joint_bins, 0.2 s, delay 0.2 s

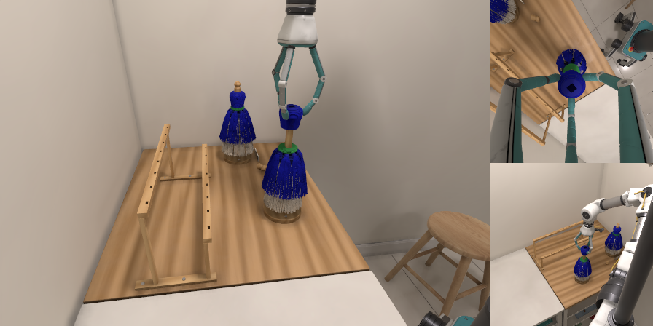R joints -3 122 -35 102 -58 51 87, 351 -551 304, 1 1 -100, 11 99 1, 48, tips 0 -30 198, 27 15 199, -27 16 199. Torso joints 529. Base. Camera 825 -114 518, -53 -69 -49, -79 61 1

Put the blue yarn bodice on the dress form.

128 128 128 128 128 128 128 50 128 128 128 128 128 128 128 128 128 128 128 128 128
